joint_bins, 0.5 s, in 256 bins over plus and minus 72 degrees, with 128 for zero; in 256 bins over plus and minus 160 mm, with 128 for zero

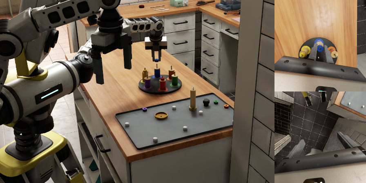R joints 152 -6 -131 51 -18 105 -137, 404 5 432, 0 0 -100, 0 100 0, 110. L joints 59 117 -90 45 107 -72 -127, -21 821 117, -14 22 -97, 83 56 0, 20. Torso joints 389. Base. Camera 1071 -747 848, -56 71 -43, 80 60 -5

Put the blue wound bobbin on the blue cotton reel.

128 128 128 128 128 128 128 255 132 127 121 129 128 132 129 33 128 128 128 128
